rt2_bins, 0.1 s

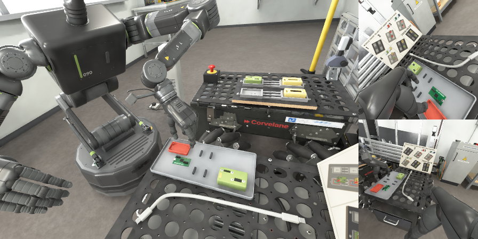R 517 -301 183, -9 45 -89, 94 32 7, 96, tips 15 -12 123, 21 106 124, 4 106 125, -13 107 122, -28 104 102. L 594 30 93, 0 0 -100, -100 -3 0, 35, tips 15 -12 125, 15 -81 125, 6 -43 74, -10 -40 66, -22 -39 60. Base. Camera 904 -235 473, -62 52 -59, 70 70 -12

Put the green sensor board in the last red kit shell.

0 128 128 128 128 128 128 0 128 128 128 128 128 128 128 128 128 128 128 128 128 128 128 127 126 119 128 128 128 163 128 128 128 128 128 128 128 128 128 128 128 128 128 128 128 128 128 128
